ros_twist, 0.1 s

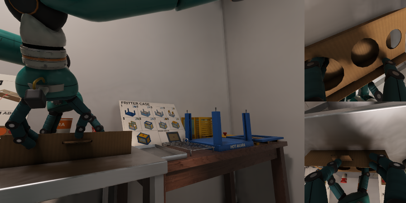R 406 294 63, 46 29 -84, -64 76 -9, 66, tips 0 -42 146, 12 41 147, -12 41 146. L 483 319 38, 10 -27 -96, 28 -91 29, 126, tips 0 76 145, 12 -74 147, -12 -73 147. Base. Head 15 -8. Camera 166 20 92, 96 25 14, 25 -97 0

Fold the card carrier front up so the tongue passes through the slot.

right_twist: {linear: {x: 0.003, y: 0.003, z: -0.002}, angular: {x: 0.00, y: 0.00, z: 0.00}}
right_gripper: {position: 0.066}
right_thumb: {thumb_x: 0.000, thumb_y: 0.000, thumb_z: 0.000}
right_index: {index_x: 0.000, index_y: 0.000, index_z: 0.000}
right_middle: {middle_x: 0.000, middle_y: 0.000, middle_z: 0.000}
left_twist: {linear: {x: 0.000, y: 0.000, z: 0.000}, angular: {x: 0.00, y: 0.00, z: 0.00}}
left_gripper: {position: 0.126}
left_thumb: {thumb_x: 0.000, thumb_y: -0.010, thumb_z: -0.001}
left_index: {index_x: 0.000, index_y: 0.000, index_z: 0.000}
left_middle: {middle_x: 0.000, middle_y: 0.000, middle_z: 0.000}
cmd_vel: {linear: {x: 0.000, y: 0.000}, angular: {z: 0.00}}
head: {pan: 0.00, tilt: 0.00}
